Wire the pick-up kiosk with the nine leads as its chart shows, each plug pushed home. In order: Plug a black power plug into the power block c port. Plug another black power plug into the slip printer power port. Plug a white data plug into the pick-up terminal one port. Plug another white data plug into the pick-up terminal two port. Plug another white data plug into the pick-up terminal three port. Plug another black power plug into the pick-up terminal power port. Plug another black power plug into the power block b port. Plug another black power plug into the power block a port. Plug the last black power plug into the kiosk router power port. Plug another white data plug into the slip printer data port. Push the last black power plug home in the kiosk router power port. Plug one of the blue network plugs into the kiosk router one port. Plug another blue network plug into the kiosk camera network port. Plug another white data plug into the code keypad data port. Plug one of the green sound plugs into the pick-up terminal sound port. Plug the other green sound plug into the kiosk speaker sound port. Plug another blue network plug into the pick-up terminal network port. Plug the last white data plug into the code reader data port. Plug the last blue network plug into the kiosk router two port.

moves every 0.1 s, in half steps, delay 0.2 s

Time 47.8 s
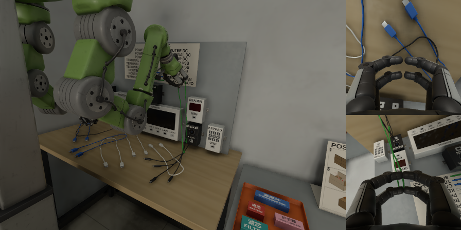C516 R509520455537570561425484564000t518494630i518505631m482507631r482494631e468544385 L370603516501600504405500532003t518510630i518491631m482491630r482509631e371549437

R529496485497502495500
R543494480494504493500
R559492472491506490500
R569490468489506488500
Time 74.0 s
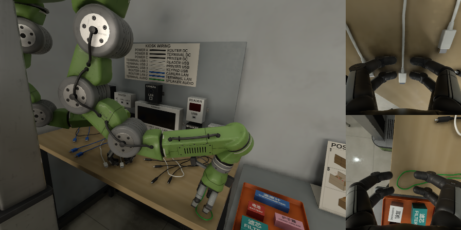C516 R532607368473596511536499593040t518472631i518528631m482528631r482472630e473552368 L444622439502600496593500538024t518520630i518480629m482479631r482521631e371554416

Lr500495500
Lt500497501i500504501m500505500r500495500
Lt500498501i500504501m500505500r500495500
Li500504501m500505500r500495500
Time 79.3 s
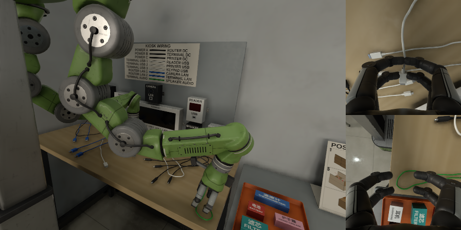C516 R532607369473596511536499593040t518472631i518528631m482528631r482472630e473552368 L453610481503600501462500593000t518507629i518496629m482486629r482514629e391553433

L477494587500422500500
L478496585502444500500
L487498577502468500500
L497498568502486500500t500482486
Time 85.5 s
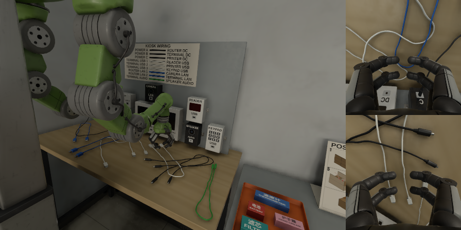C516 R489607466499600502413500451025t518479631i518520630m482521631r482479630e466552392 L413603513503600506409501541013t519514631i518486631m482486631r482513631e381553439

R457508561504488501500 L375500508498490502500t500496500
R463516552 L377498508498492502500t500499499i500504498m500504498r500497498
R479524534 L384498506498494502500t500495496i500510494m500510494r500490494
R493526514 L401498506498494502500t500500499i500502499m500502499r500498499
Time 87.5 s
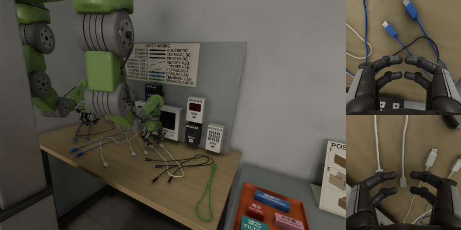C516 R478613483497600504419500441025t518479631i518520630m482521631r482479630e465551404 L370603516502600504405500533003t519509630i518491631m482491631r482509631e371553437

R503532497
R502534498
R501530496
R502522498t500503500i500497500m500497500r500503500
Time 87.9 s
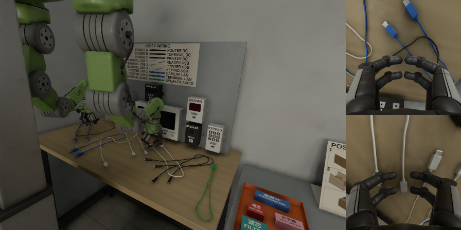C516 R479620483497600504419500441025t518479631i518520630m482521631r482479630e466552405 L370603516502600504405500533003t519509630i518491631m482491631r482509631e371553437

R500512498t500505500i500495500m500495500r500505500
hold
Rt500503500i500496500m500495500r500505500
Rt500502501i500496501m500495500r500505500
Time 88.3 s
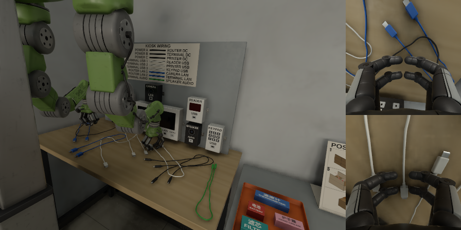C516 R479622483497600504419500441016t518484630i518516630m482517631r482483630e466553405 L370603516502600504405500533003t519509630i518491631m482491631r482509631e371553437

Ri500496501m500495500r500505500
Rt500503501i500496501m500501500r500499500
Rt500503500i500496500m500501499r500499499
Rt500504500i500495500
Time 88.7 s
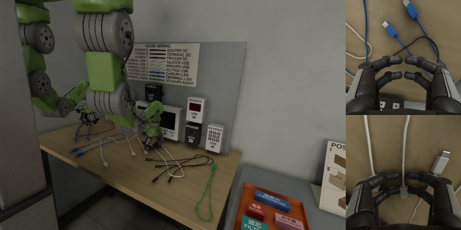C516 R479622483497600504419501441009t518487630i518512630m482516631r482485631e466553405 L370603516502600504405500533003t519509630i518491631m482491631r482509631e371553437

R501504496t500503500
Rt500503501i500496501
Rt500503501i500496501
Ri500496501
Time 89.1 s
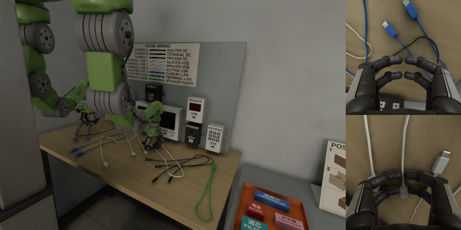C516 R479622483497600504419500441002t518490630i518508630m482516630r482484630e466553405 L370603516502600504405500533003t519509630i518491631m482491631r482509631e371553437

Rt500503500i500495500
Rt500504500i500495500 L502498498
Rt500499499i500499499
Rt500507494i500487491m500487493r500513493
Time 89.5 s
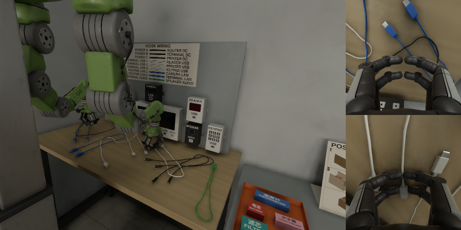C516 R479622483498600504419501441000t518491631i518507631m482516630r482484630e466552405 L370603516502600504405500533003t519509630i518491631m482491631r482509631e371553437

Rt500515488i500476481m500476484r500524484
Rt500521484i500470474m500470477r500530477
hold
hold
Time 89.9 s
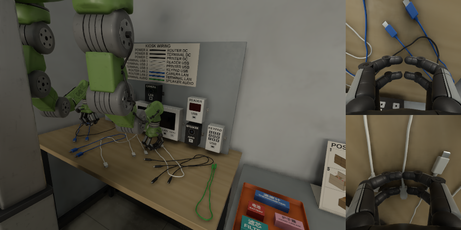C516 R479622483497600504419500441000t518492629i518505629m482514629r482485629e466553405 L370603516502600504405500533003t519509630i518491631m482491631r482509631e371553437

Ri500472476m500472479
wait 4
R499500494
R498490492
R497480488500498500500m500471478
R491466471500490500500i500471475
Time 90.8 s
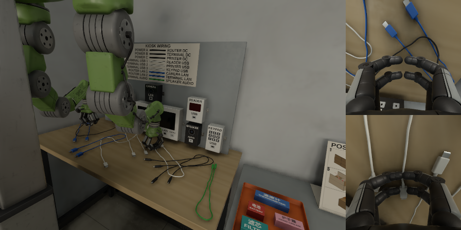C516 R479622483497600504419500441000t518492629i518505629m482514629r482486630e465553404 L370603516502600504405500533003t519509630i518491631m482491631r482509631e371553437

R483464451500480500500r500530477
R479474435500468500500
R477488425500456500500
R476498423498448500500
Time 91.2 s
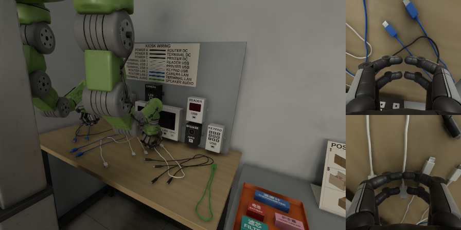C516 R476616476497600505425501434000t518492630i518505629m482514629r482485630e463554395 L370603516502600504405500533003t519509630i518491631m482491631r482509631e371553437

R474500424498444500500
R475502426498442500500
R473502426498442500500
R473500426500444500500
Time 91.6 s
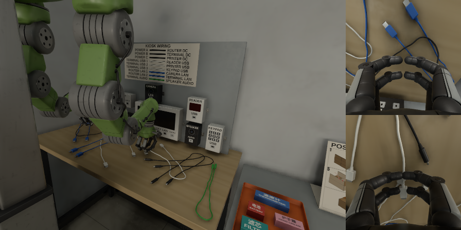C516 R471615460496600503455501411000t518492630i518505629m482514629r482485630e460555380 L370603516502600504405500533003t519509630i518491631m482491631r482509631e371553437

R470500425500450500500
R470502423498460500500
R470506423498470500500
R474520430498484502500
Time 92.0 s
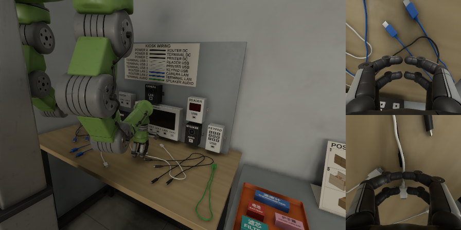C516 R465615445495600501492501400000t518492630i518505629m482514629r482485630e458554365 L370603516502600504405500533003t519509630i518491631m482491631r482509631e371553437

R478532437
R486532456500500500500
R493524477t500519485
R496514491t500512490i500480484m500478486r500523485
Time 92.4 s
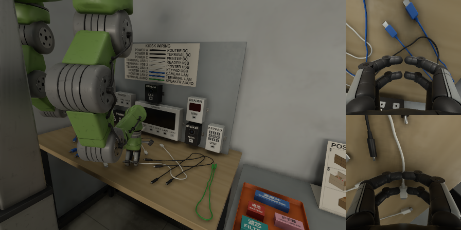C516 R459620431495600500503500400000t518492630i518505629m482514629r482485630e458554353 L370603516502600504405500533003t519509630i518491631m482491631r482509631e371553438

R499506496t500498497i500499496m500494496r500508495
Rt500488502i500514501m500506501r500495500
Rt500487502i500517502m500508502r500493501
Rt500487503i500519502m500509502r500492501
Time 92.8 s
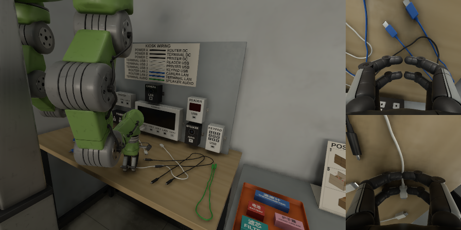C516 R459622429495600500503501400002t518489628i518507628m482514629r482485629e458554352 L370603516502600504405500533003t519509630i518491631m482491631r482509631e371553437

Rt500489503i500514502m500505501r500495501
Ri500510501m500501500r500499500
Rt500494502i500506502
Rt500496502r500501500
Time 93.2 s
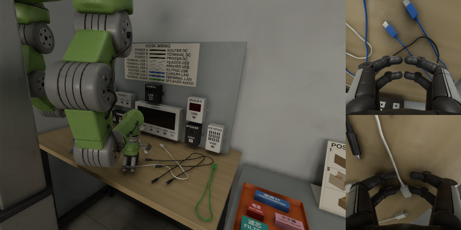C516 R459622429495600501503501400029t518478630i518523629m482522631r482478630e458554352 L370603516502600504405500533003t519509630i518491631m482491631r482509631e371553437

Rt500497502i500502502
Rt500504500i500499500m500496498r500503499
Rt500509498i500492498m500490496r500509496
Rt500513495i500485494m500484492r500515492
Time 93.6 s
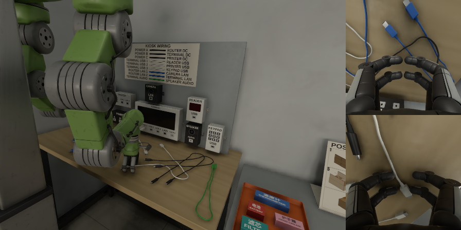C516 R459622429496600501503501400033t518476630i518525630m482521630r482479630e458554352 L370603516502600504405500533003t519509630i518491631m482491631r482509631e371553437

R500500498t500512495i500484493m500485492r500515492
R500490498t500506498i500491497m500491496r500509497
R500478498t500491505i500508506m500508504r500493504
R502468498t500489505i500511507m500510504r500491504
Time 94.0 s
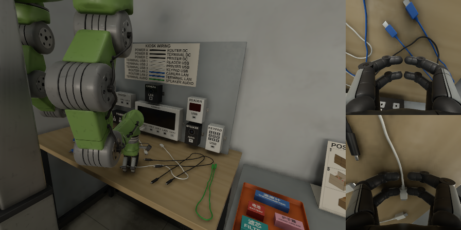C516 R459622429495600500503500400006t518489625i518511624m482514627r482485627e458554352 L370603516502600504405500533003t519509630i518491631m482491631r482509631e371553437

R500464498m500511504r500490504
R500466498m500504501r500496501
R500472500m500499500r500501500
R500484498m500497499r500502499
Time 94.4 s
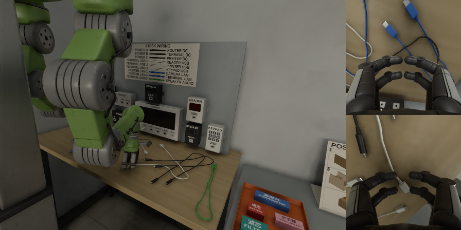C516 R459616429495600501503501400024t518479630i518520630m482523632r482477631e458553352 L370603516502600504405500533003t519509630i518491631m482491631r482509631e371553437

hold
hold
hold
R508498508500504500500
R517498523500510500500
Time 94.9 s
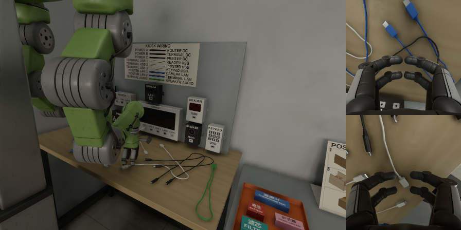C516 R459613429495600500503500400026t518479630i518521630m482521631r482479631e458552352 L370603516502600504405500533003t519509630i518491631m482491631r482509631e371553437

R531494546500524500500
R544492566500538500500
R556490584500556500500
R562488591500570500500
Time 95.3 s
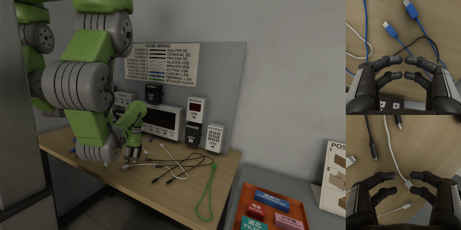C516 R463612436495600501490500400026t518479630i518521630m482521631r482479631e458554362 L370603516502600504405500533003t519509630i518491631m482491631r482509631e371553437

R563488594502578500500
R558488593502580500500
R559486595502576500500
R559486595502568500500
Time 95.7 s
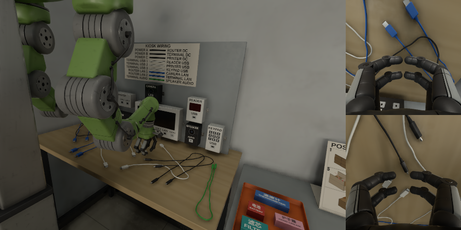C516 R476610456495600503443500418026t518479630i518521630m482521631r482479631e462555382 L370603516502600504405500533003t519509630i518491631m482491631r482509631e371553437

R553490588502550498500
R546494578502534498500
R539502565502516500500
R533512554
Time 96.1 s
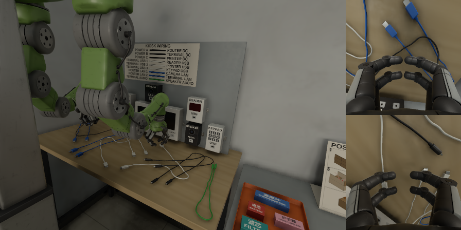C516 R489608478497600504412500453026t518479630i518521630m482521631r482479631e468551401 L370603516502600504405500533003t519509630i518491631m482491631r482509631e371553437

R520522532
R509524512
R500518500
hold
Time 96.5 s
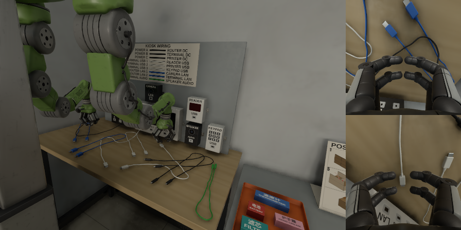C516 R494611486497600504411499455026t518479630i518521630m482521631r482479631e472549409 L370603516502600504405500533003t519509630i518491631m482491631r482509631e371553437

R499500496
hold
hold
hold
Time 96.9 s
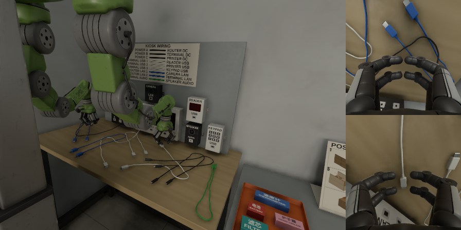C516 R494613486497600505411500454026t518479630i518521630m482521631r482479631e472549409 L370603516502600504405500533003t519509630i518491631m482491631r482509631e371553437

R500510498
R501522496500498500500
R501532496500496500500
R502534498
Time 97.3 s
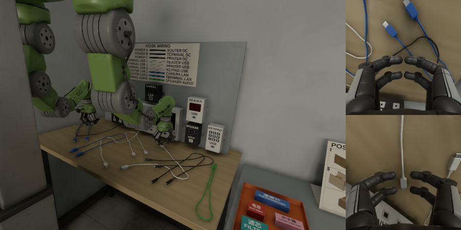C516 R494616486497600505412500453026t518479630i518521630m482521631r482479631e472550409 L370603516502600504405500533003t519509630i518491631m482491631r482509631e371553437

R502530498
R502522498
R499512496
R499504496
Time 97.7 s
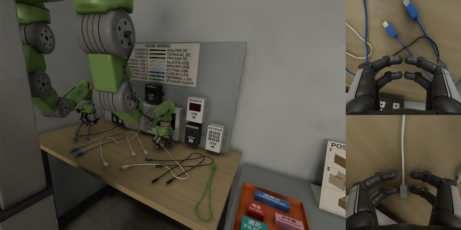C516 R495622486497600505412500453026t518479630i518521630m482521631r482479631e472551410 L370603516502600504405500533003t519509630i518491631m482491631r482509631e371553437

Rt500500501i500501501
Rt500502501i500498501m500497500r500503500
Rt500504501i500496501m500495500r500505500
Rm500495500r500505500
Rt500503501i500496501m500495500r500505500
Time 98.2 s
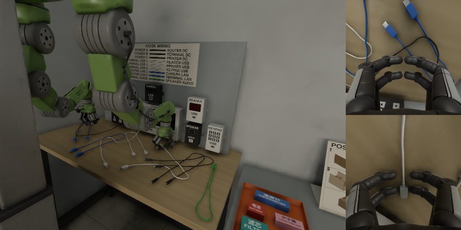C516 R495622486498600505412500453024t518480630i518520630m482520631r482480631e472551410 L370603516502600504405500533003t519509630i518491631m482491631r482509631e371553437

Rt500503501i500496501m500495500r500505500
Ri500496501m500495500r500505500
Rt500503500i500495500m500500499r500500499
Rt500503500i500495500r500500499
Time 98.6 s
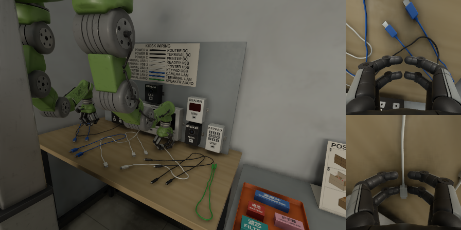C516 R495622486498600505412500453014t518484630i518515630m482515631r482485631e472551410 L370603516502600504405500533003t519509630i518491631m482491631r482509631e371553437

Rt500504500i500495500
Ri500496501
Rt500503501i500496501
Rt500503501i500496501
